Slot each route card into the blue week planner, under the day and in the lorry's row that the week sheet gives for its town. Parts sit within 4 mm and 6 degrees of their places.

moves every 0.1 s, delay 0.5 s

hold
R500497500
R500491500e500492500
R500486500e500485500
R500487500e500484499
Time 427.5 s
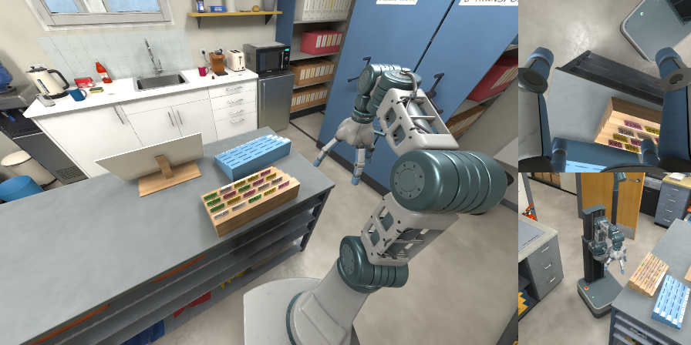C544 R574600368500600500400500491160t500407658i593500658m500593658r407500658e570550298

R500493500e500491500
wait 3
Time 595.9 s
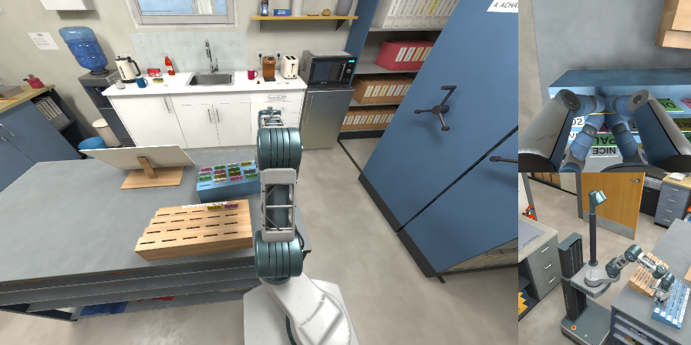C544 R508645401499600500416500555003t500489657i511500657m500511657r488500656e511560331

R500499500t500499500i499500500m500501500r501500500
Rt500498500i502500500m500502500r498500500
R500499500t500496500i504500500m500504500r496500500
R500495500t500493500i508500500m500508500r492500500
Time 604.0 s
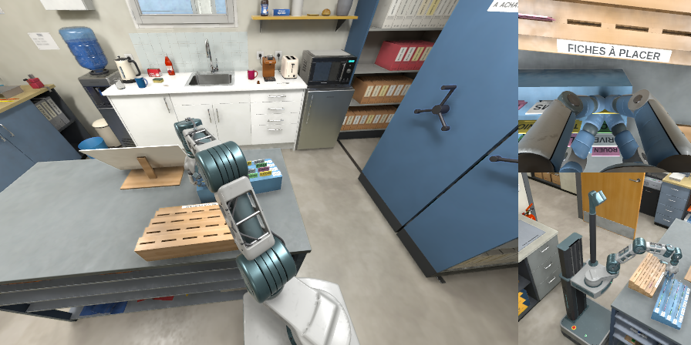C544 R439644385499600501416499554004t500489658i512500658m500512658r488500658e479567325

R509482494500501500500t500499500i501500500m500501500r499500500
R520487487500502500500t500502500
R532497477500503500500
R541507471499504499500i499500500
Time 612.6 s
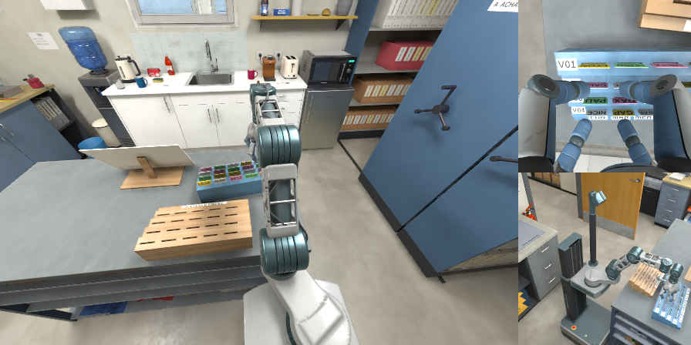C544 R505620406500600501415499553059t500461657i539500657m500539657r462500657e513559332

hold
hold
hold
hold
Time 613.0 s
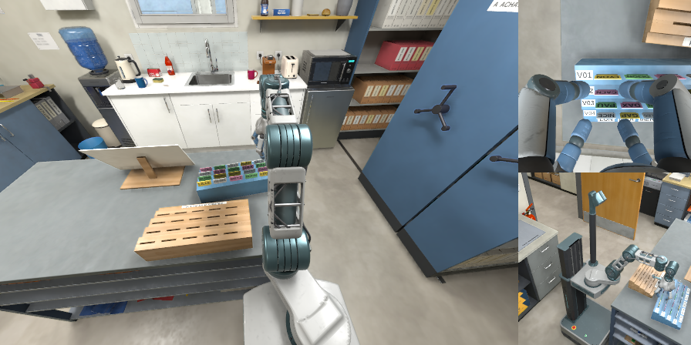C544 R510614402500600500415500553059t500461657i539500657m500539657r461500657e515557330

hold
hold
hold
hold
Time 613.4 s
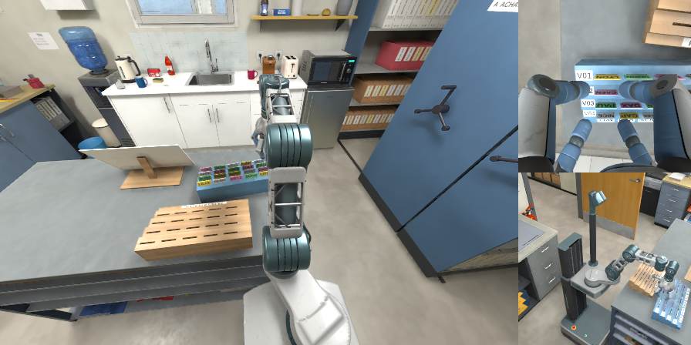C544 R510614402500600500415500553059t500461657i539500657m500539657r461500657e515557330

hold
hold
hold
hold
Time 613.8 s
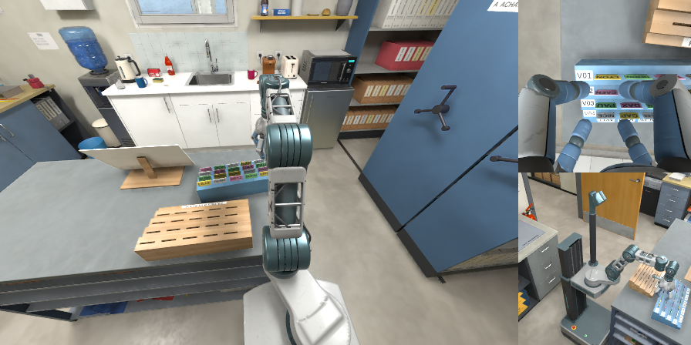C544 R510614402500600500415500553059t500461657i539500657m500539657r461500657e515557330

done
